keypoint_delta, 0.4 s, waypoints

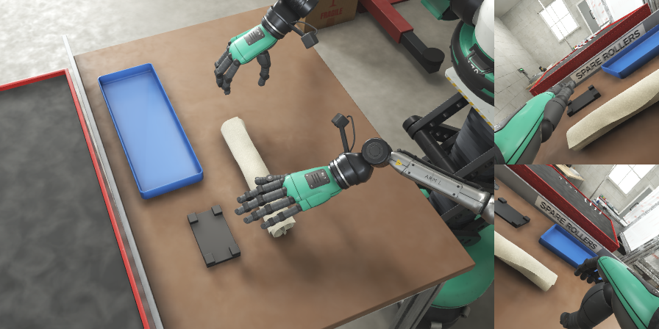R -6 839 874, -11 99 -4, -92 -11 -37, 69, tips 15 5 124, 21 89 125, 4 89 125, -13 89 122, -27 89 109. L 69 902 586, -37 93 -5, 88 37 31, 28, tips 52 -105 75, 27 -143 97, 4 -153 102, -18 -144 98, -40 -123 85. Base. Camera 948, 0 79 61, 100 0 0

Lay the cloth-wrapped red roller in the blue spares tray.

R511500401503500500495498497i500500500m500499500r500500500l500502499 L549484418497498498504502501t502500500i500500500m500499500r500500500 B500500500
